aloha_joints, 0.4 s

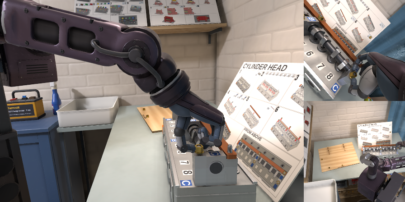R joints 89 137 -105 87 103 -38 -17, 77 -658 131, -1 1 -100, 77 -64 -1, 8, tips 10 25 90, 21 53 92, 5 38 58, -8 33 53, -18 33 48. Torso joints 695. Base. Camera -214 -808 294, 74 64 -21, 65 -76 -5
[1.546, 2.398, -1.841, 1.518, 1.789, -0.665, -0.302, 0.10, 0.010, 0.025, 0.090, 0.021, 0.053, 0.092, 0.005, 0.038, 0.058, -0.008, 0.033, 0.053, -0.018, 0.033, 0.048, 0.695, 0.000, 0.000, 0.000]

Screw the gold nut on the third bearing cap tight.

[1.546, 2.398, -1.841, 1.518, 1.789, -0.665, -0.302, 0.00, 0.010, 0.034, 0.088, 0.020, 0.042, 0.089, 0.005, 0.038, 0.057, -0.008, 0.033, 0.053, -0.018, 0.033, 0.048, 0.695, 0.000, 0.000, 0.000]
